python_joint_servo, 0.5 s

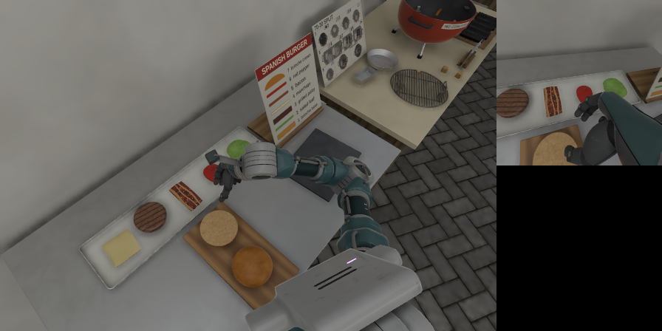R joints 50 51 -35 131 59 -104 97, 464 -138 159, -1 45 -89, 83 -49 -26, 50, tips 15 14 124, 24 79 125, 6 80 125, -10 40 66, -21 39 60. Torso joints 678. Base. Camera 127 94 878, 40 -40 -83, -66 -75 4
arm.servo_j([0.875, 0.897, -0.605, 2.282, 1.028, -1.810, 1.685])
arm.gripper.move(0.050)
arm.move_thumb(0.015, 0.014, 0.124)
arm.move_index(0.024, 0.079, 0.125)
arm.move_middle(0.006, 0.080, 0.125)
arm.move_ring(-0.010, 0.040, 0.066)
arm.move_little(-0.021, 0.039, 0.060)
torso.move(0.678)
base.move(0.000, 0.000, 0.000)

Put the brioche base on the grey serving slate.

arm.servo_j([1.035, 0.841, -0.963, 2.181, 0.994, -1.808, 1.692])
arm.move_ring(-0.010, 0.040, 0.065)
